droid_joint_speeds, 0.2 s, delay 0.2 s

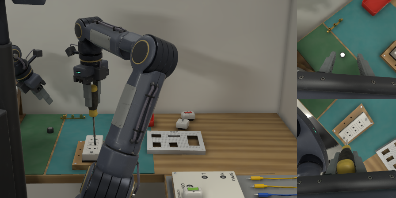R joints -15 21 38 87 -25 93 159, 361 -25 222, 0 0 -100, 97 -25 0, 29. L joints 64 23 79 102 139 -49 -3, 512 240 145, 49 -25 -84, -45 -89 0, 50. Torso joints 393. Base. Camera -839 -609 726, 89 30 -35, 32 -95 0

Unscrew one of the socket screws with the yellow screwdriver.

[-0.02, 0.01, 0.00, 0.09, 0.04, -0.06, 0.07, 1.00, 0.00, 0.00, 0.00, 0.00, 0.00, 0.00, 0.00, 0.54, 0.000, 0.000, 0.000, 0.00]
